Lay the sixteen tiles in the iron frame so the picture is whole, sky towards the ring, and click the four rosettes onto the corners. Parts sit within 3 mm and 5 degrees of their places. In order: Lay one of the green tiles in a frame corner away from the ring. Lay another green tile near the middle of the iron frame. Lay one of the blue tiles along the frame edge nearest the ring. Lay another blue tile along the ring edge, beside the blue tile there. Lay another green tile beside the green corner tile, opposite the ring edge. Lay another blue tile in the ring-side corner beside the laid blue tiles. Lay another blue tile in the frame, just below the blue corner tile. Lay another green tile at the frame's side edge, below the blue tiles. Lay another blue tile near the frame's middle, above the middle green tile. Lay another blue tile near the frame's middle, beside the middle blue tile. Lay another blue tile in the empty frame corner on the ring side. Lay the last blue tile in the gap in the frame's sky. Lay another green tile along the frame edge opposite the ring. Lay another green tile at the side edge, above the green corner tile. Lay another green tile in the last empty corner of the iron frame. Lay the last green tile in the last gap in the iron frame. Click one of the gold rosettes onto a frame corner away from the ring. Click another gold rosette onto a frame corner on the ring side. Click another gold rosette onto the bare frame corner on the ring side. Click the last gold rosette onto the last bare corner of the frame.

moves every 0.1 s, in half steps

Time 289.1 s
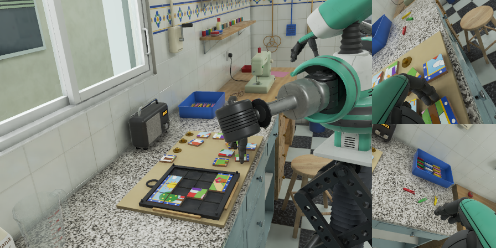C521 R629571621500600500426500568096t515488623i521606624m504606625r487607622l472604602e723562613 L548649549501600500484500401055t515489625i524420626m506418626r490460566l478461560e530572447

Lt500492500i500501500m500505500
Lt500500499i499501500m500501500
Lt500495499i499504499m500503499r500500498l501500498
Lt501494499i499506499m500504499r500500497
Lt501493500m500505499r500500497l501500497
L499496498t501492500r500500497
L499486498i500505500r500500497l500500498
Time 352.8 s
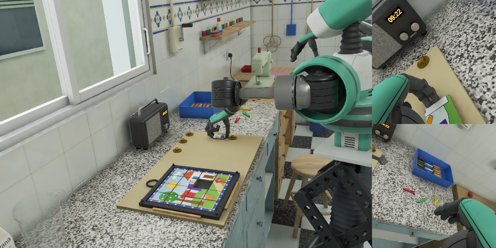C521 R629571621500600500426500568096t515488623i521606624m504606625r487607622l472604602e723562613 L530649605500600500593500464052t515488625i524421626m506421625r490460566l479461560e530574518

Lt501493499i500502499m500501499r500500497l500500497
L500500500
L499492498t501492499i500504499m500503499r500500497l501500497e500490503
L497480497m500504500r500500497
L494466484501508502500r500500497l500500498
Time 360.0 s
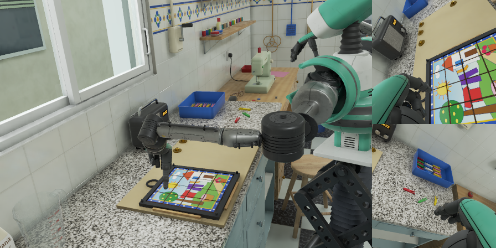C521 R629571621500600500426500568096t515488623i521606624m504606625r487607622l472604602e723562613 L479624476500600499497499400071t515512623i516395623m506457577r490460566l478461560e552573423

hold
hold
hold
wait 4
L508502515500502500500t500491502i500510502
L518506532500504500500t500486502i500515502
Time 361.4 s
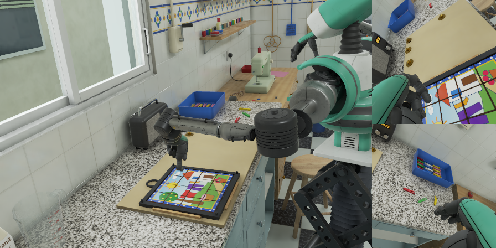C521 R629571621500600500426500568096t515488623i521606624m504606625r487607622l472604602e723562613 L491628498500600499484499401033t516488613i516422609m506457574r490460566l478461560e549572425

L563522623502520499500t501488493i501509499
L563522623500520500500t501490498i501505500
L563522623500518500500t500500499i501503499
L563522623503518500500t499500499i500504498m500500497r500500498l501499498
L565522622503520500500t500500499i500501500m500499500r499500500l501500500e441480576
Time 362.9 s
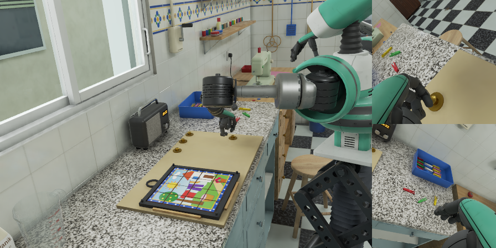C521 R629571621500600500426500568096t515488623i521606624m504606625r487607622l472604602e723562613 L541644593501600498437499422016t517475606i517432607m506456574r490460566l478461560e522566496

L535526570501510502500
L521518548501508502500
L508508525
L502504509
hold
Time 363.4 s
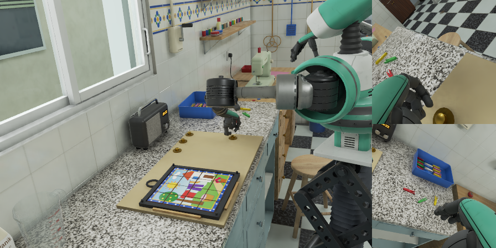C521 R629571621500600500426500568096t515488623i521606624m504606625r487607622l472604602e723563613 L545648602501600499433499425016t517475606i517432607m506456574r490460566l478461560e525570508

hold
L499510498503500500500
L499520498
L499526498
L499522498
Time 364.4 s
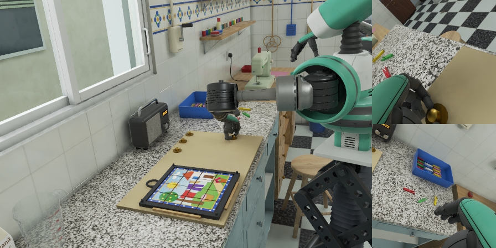C521 R629571621500600500426500568096t515488623i521606624m504606625r487607622l472604602e723563613 L545653602501600500433500425011t517472606i518435607m506456574r490460566l478461560e526574508

Lt500498501i500504501
Lt500498500i500505500
L499504498t500497500i501505500
Lt500497500i500503500
Lt500501500i500501500
Lt500498498i500503498m500500499r500500499l500500499
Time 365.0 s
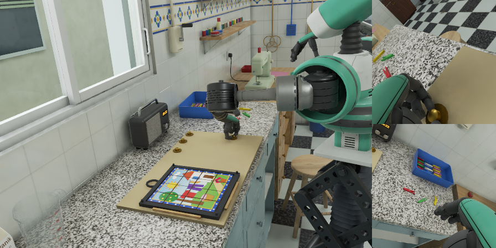C521 R629571621500600500426500568096t515488623i521606624m504606625r487607622l472604602e723563613 L545653602501600500433500425007t517469607i518439608m506456574r490460566l478461560e526574508

Lt501496497i501505497m500500497r500500497l501500497
Lt501494498i501505498
L502500499i501506498m500500497r500500497l501499497
L502492499m500500497r500500497l501500497
L500482497m500500497r500500497l500500498
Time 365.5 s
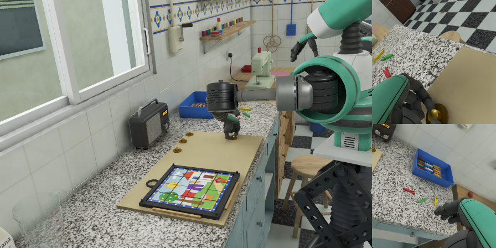C521 R629571621500600500426500568096t515488623i521606624m504606625r487607622l472604602e723563613 L545653602500600500433500425005t518468606i518440607m506456570r490460561l479460555e526574508

L497468484m500500497r500500497l500500498e491474478
L497458463e486464459
L494452433t500495497m500500497r500499497l500499498e480460432
L493456407e480464408
L490472383m500500497r500499498l500499498e485476386
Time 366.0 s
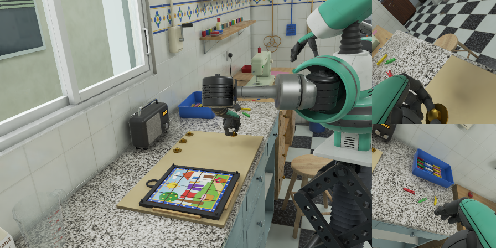C521 R629571621500600500426500568096t515488623i521606624m504606625r487607622l472604602e723563613 L543642587500600500434500425005t518468606i518440607m506456565r490459558l478459553e522566495

L489488369e494488375
L488500362e504498366
L489502360m500499499r500499499l500499499e517500365
Re500500500 L489504360
L488498362
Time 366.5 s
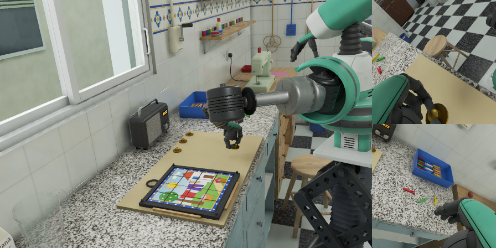C521 R629571621500600500426500568096t515488623i521606624m504606625r487607622l472604602e723563614 L540642552500600501434501425005t518468606i518440607m506455563r490458556l478458551e524565461

L489498360r499499499
L489506360
L490514373
L490524392
L492524419497502500500
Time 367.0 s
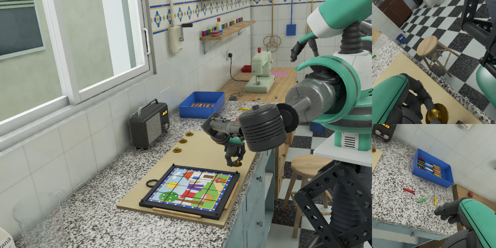C521 R629571621500600500426500568096t515488623i521606624m504606625r487607622l472604602e723562613 L538645521501600501434501425005t518468606i518440607m506455563r490457556l478458551e542571431

L494518444
L496510471
Lt500497499i501504499
Lt500499499i500503499m500500501r500500501l501501501
Lm500500502r500500502l501501502
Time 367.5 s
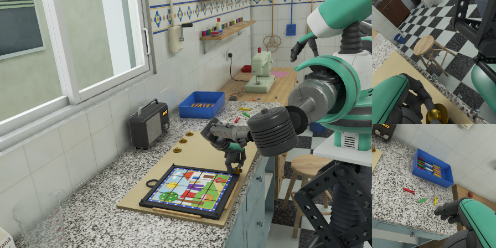C521 R629571621500600500426500568096t515488623i521606624m504606625r487607622l472604602e723562613 L537647515501600500433501426005t518468606i518439608m506455563r490458556l478458551e547572427

Lr500500503
L501500502m500501502
L500502503
L500506503497500500500
L498508501
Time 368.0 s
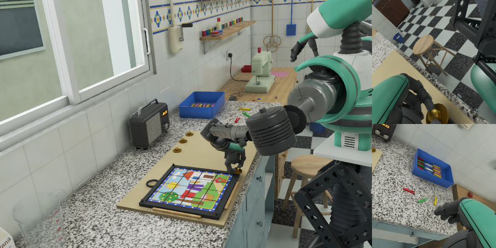C521 R629571621500600500426500568096t515488623i521606624m504606625r487607622l472604602e723562613 L537647516501600499433500426005t518468606i518439608m506456566r490458559l478459553e546572427

L500510500500500500500
L500512500
hold
hold
hold
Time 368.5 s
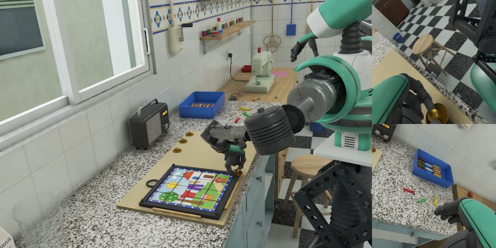C521 R629571621500600500426500568096t515488623i521606624m504606625r487607622l472604602e723562613 L537649516501600499433500426005t518468606i518439608m506456566r490458559l478459553e546571428

L500506500
L500512500
L500516500m500500501r500501500l500500501
L500520497t500498499i501504499m500499500
L500524497t500497499i501505499m500499499r500500499l500500499
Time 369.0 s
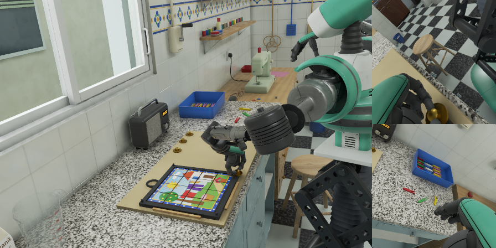C521 R630571621499600500426499568096t515488623i521606624m504606625r487607622l472604602e723562613 L537650516501600500433500426005t518468605i518439606m506456566r490458559l478459554e545571428

L499524498t500496499m500499498r500499498
L500526497i501506499m500500498r500499498l500499498
L500528497t500495499m500500498r500499498
hold
hold
L500530497
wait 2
L497508500
L500512500
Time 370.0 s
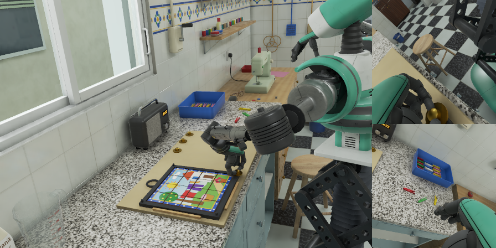C521 R630571621500600500426500568096t515488623i521606624m504606625r487607622l472604602e723562613 L537650516501600500433500426005t518468606i519439606m506455563r490457556l478458551e545571428

L500506500
L500498497
L502494499m500500499
L500492500i501507498
Lt500496498i500506498
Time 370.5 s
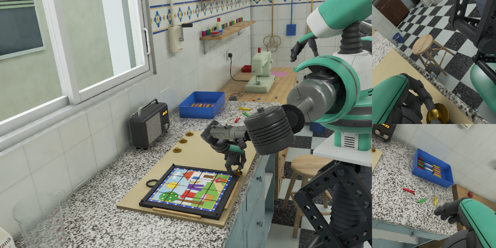C521 R629571621500600500426500568096t515488623i521606624m504606625r487607622l472604602e723562613 L537649516501600499433500426005t518468606i518440608m506455563r490457556l478458551e546571428

Lt500495497i501506497
Li501507496
hold
Lt500496498i501505497
Lt500499499i500502499
Lt500501500i500499500
Lt500502500i500499500
Lt500502500i500498500
Lt500503500i500498500
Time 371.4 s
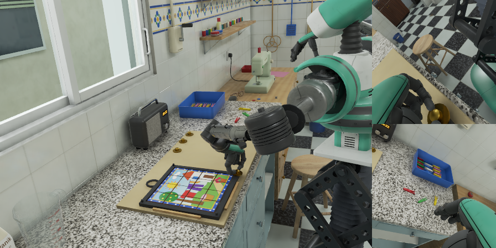C521 R629571621500600500426500568096t515488623i521606624m504606625r487607622l472604602e723562613 L537649516501600499433500426009t518470606i518437609m506455562r490457556l478458551e546571428

Lt500503500i500497500
Li500497499m500501505r500500503l500501501
Lm500502507r500500504l501503503
Lm500502507r500501503l501503504
L500498500t499502500i499497500m500500506r500502506l501501505
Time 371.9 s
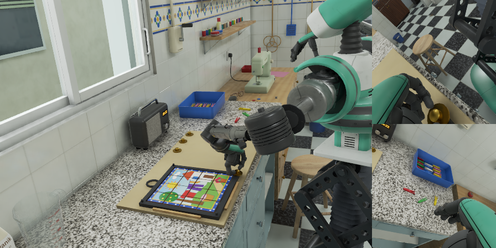C521 R629571621500600500426500568096t515488623i521606624m504606625r487607622l472604602e723562613 L537649516501600499433500426012t518472606i518434608m506458570r490458560l478461555e546571428

L500490500i499498500m500499505
L498480501r500500502l500499503
L495468515500494500500t500501500r500500502l500500502
L487462533500486500500
L478472560500474500500
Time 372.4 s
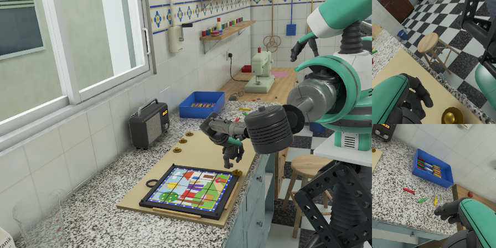C521 R629571621500600500426500568096t515488623i521606624m504606625r487607622l472604602e723562613 L536643519501600499436500423016t517475606i517432608m506456574r490459565l478461559e545571428

L466488583500464500500r500501501
L458498606500454500500
L450500619500448500500
L448500626501446502500e437480592
L449500627501444502500e442476604
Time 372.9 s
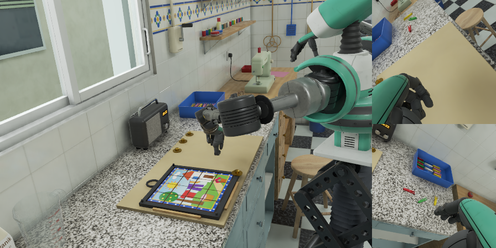C521 R629571621500600500426500568096t515488623i521606624m504606625r487607622l472604602e723562613 L524642548501600498476499403016t517475606i517432608m506456574r490460566l478461559e531567446

L448498628503444503500e450476610
L449500627501444502500e458478619
L448500628501444502500
L447500627503444503500
L448498628503446503500
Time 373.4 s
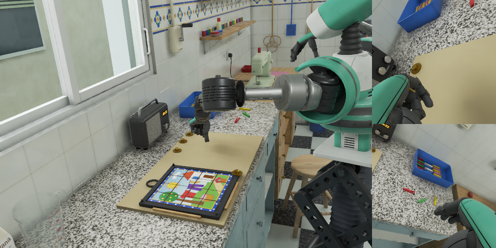C521 R629571621500600500426500568096t515488623i521606624m504606625r487607622l472604602e723563614 L511642581502600499524499403016t517475606i517432608m506456574r490460566l478461559e521562476

L449500627501446504500
L448500626500444503500e515510641
L448502626500444503500e531516644
L451512617503450503500e542528636
L460528599501456504500e553540627
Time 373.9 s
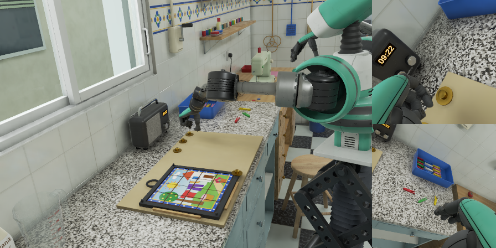C521 R629571621500600500426500568096t515488623i521606624m504606625r487607622l472604602e723562613 L500643609502600499561498421016t517475606i517432608m506456574r490460566l478461559e526566511

L468528573500466503500e553542600
L478522548500478503500e545534569
L487512522501488502500
hold
hold
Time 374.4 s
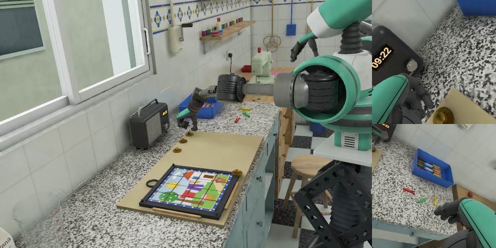C521 R629571621500600500426500568096t515488623i521606624m504606625r487607622l472604602e723562613 L495647621501600499575499433016t517475606i517432608m506456574r490460566l478461559e535573526

hold
hold
hold
L500512503500500503500
L500524503
L501528502
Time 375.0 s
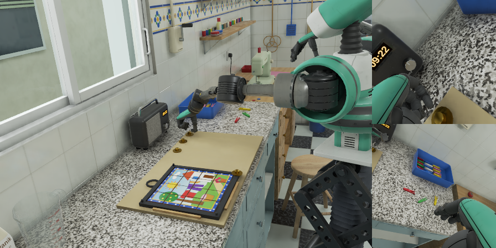C521 R629571621500600500426500568096t515488623i521606624m504606625r487607622l472604602e723562613 L495649621500600499575500433016t517475606i517432608m506456574r490460566l478461559e536574527

L500524500
L500516500
L500512500t500497500i500503500
Lt501495500i501505500
L502504499
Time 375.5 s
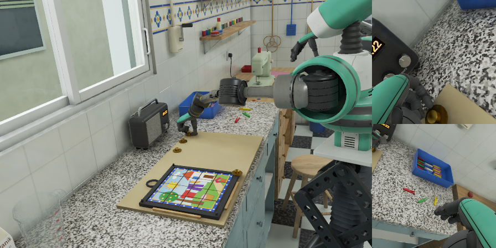C521 R629571621500600500426500568096t515488623i521606624m504606625r487607622l472604602e723562613 L495653621499600500575500433012t517472606i517434607m506456574r490460566l478461559e537577528

Li500505500
Lt500498500i500504500
Lt500498500i500504500
Lt500502500i501504501
Li500502501
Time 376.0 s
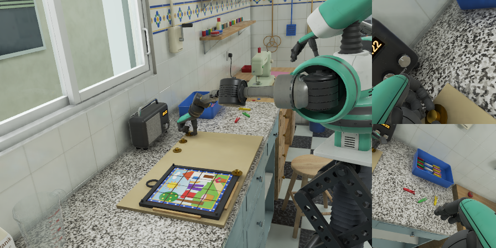C521 R629571621500600500426500568096t515488623i521606624m504606625r487607622l472604602e723562613 L495653621499600500575500433008t517471606i518440608m506456574r490460566l478461559e537577528

Lt500498499i500501499r500500499
Lt500495498i500503498m500500497r500500497l501500498
L500502497t501493498i501504498
L500492497m500500497r500500497l501499497
L499482496500502500500t500495498i501506498m500500497r500500497
L497468484500504500500t500496499m500500497r500500497l501500498
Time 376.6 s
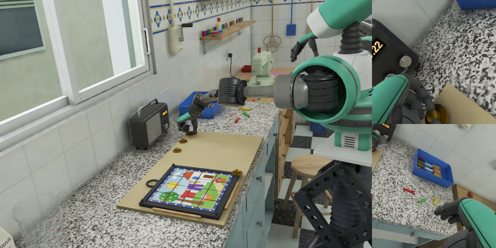C521 R629571621500600500426500568096t515488623i521606624m504606625r487607622l472604602e723562613 L495652621499600499574500433005t518468606i518440607m506456570r490460562l479460556e536576527

L494458466500508500500t500498500i501504499m500500497r500500497l500500498
L488452438500514500500t500499500m500500497l500500498e452450425
L483454411500522500500t500498499r500499498e447448397
L477470387499528498500t500497498m500499498l500499499
L476488372500530497500i500505497m500499498r500499499l500499499
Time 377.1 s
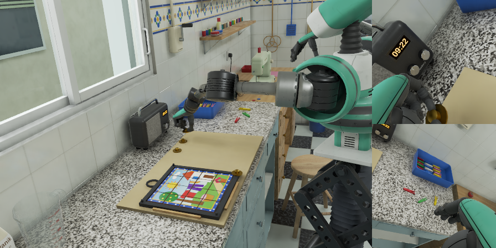C521 R629571621500600500426500568096t515488623i521606624m504606625r487607622l472604602e723562613 L491642603499600499564500423005t518468607i519440608m506456566r490459559l479460553e525565506

L474500368500532497500t500496498i500506497m500499498r500499498l500499498
L474500368499534498500m500500498e487494367
L474500368499534498500t500495498i501507497l500499499e498500377
L474500368499532498500m500500499r499499499e508510381
L475500365499532498500e516518388
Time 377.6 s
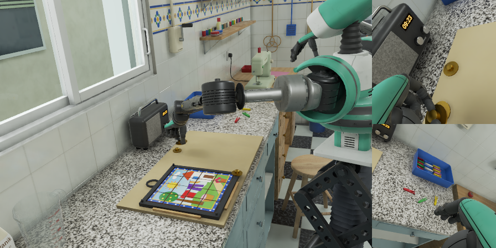C521 R629571621500600500426500568096t515488623i521606624m504606625r487607622l472604602e723562613 L485642570499600500540500408005t518468606i518440608m506455563r490458557l478458551e522565473

L474500368500532500500e524516397
L477512379500530500500
L478522397499526498500
L484524421499520498500
L489516448500514500500t500497498i501505497r500499499
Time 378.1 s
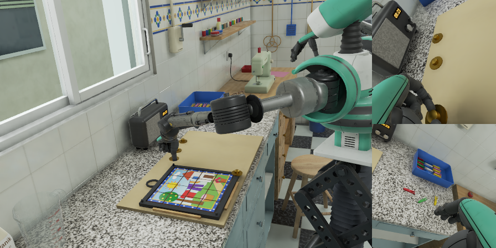C521 R629571621500600500426500568096t515488623i521606624m504606625r487607622l472604602e724562613 L479645542500600500517500401005t518468606i518440608m506455563r490458556l478458551e527569453

L494508476t500499499i501503498m500500501r500499500
L498504491499502498500m500500502r500500501l501501501
Lm500501503r500501502l501501502
Lr500501502
hold
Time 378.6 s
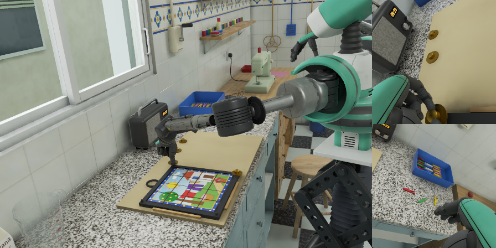C521 R629571621500600500426500568096t515488623i521606624m504606625r487607622l472604602e724562613 L479646539500600500514500401005t518468606i518439608m506456565r490458558l479459553e528570452

L501500502
L504504502499500498500
L504508502
L501510502
L500512500
